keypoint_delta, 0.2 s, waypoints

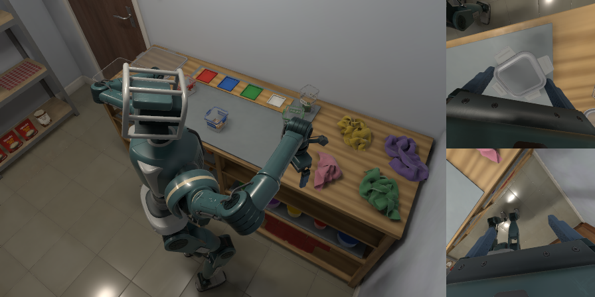R 158 886 598, 0 100 0, 41 0 -91, 110. L -422 1187 1291, 0 100 0, -53 0 85, 105. Base. Camera 1254, -7 78 62, 100 9 0

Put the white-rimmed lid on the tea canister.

R500500500 L500458500506501492495500509 B500500500
